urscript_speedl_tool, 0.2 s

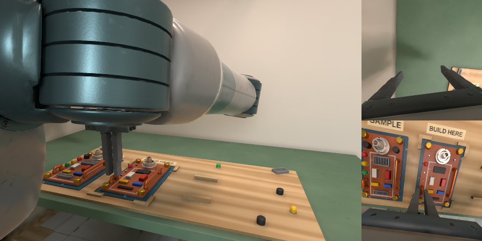R -181 277 623, 3 100 -1, 96 -3 -29, 15. L -475 216 1013, 0 100 0, 100 0 -5, 128. Base. Camera 328, 1 20 98, 100 -3 0

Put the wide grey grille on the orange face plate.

speedl(in_tool([0.068, 0.127, -0.121, 0.00, 0.01, -0.19]), a=5) # right
rq_move(226) # right
speedl(in_tool([-0.001, -0.002, 0.000, 0.00, 0.00, 0.00]), a=5) # left
rq_move(0) # left
set_base([0.000, 0.000, 0.00])
